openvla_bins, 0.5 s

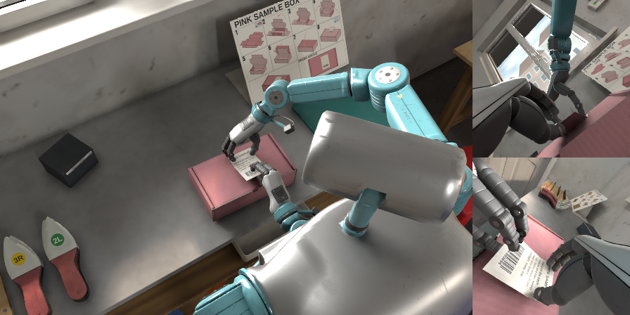R 18 -10 1293, -1 63 78, -95 24 -20, 44, tips 16 17 124, 21 76 125, 4 76 125. L 63 41 1231, -45 -33 83, 26 84 47, 18, tips 15 -28 124, 21 -61 126, 4 -61 125. Base. Camera 1931, 0 -57 -82

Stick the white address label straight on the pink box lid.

128 128 128 128 128 128 117 128 129 128 128 128 128 128 129 128 132 133 122 128 129 130 41 127 127 128 128 128 128 128 128 128 128 128 128
